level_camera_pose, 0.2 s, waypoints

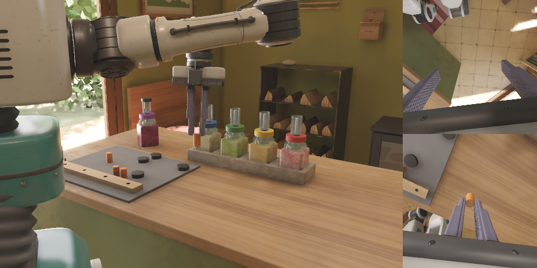R -12 268 999, -4 99 -13, 97 0 -26, 18. L -668 149 839, 0 100 0, -94 0 -34, 128. Base. Camera 439, 0 27 96, 100 0 0
R497567500496599487597500474018 L333537460500600500406500466128 B500500500

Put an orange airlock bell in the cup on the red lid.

R508563504497599487597500478011
